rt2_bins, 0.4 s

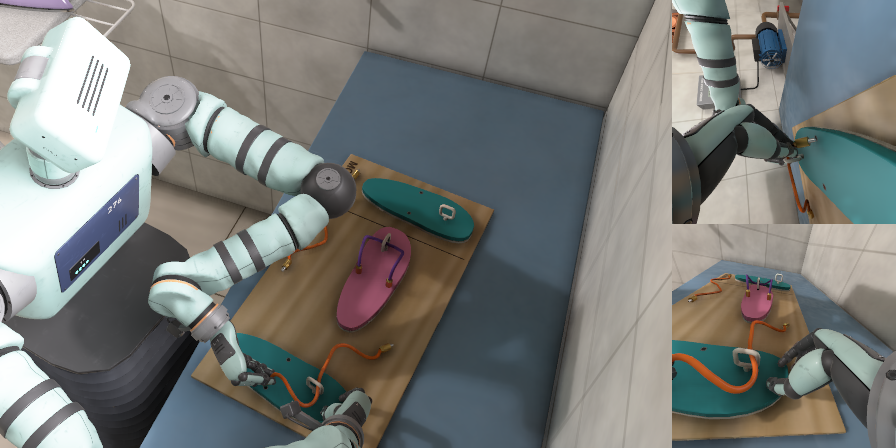R 564 5 838, -50 21 -84, 38 92 0, 11, tips 13 23 104, 13 56 105, 5 37 62. L 452 -17 864, 58 42 -70, -68 72 -13, 0, tips 12 -34 106, 13 -47 107, 6 -38 52. Base. Camera 768 -415 1874, -29 56 -78, 87 49 3

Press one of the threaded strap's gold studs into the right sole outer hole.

0 128 128 128 128 128 128 211 128 128 128 128 128 128 128 128 128 131 129 129 131 116 144 255 128 128 128 128 128 128 128 128 128 128 128 128
